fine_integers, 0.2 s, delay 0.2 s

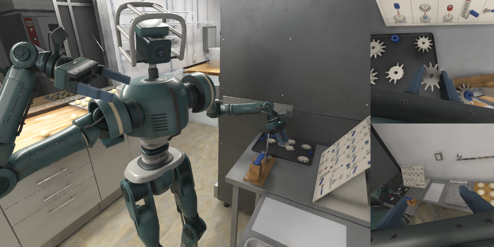R 230 -243 553, 67 64 -37, 67 -74 -8, 110. L 318 594 89, 57 -6 -82, -9 -100 0, 34. Base. Camera 721 -463 677, -68 60 -41, 68 73 -5
23028,-24298,55281,-21430,-7517,-14041,11000,31817,59414,8903,29666,-1368,9252,3383,0,0,0

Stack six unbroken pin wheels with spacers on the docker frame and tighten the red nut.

23013,-24296,55281,-21427,-7518,-14038,11000,30405,55517,17074,29737,-882,9217,84,-11,3,0
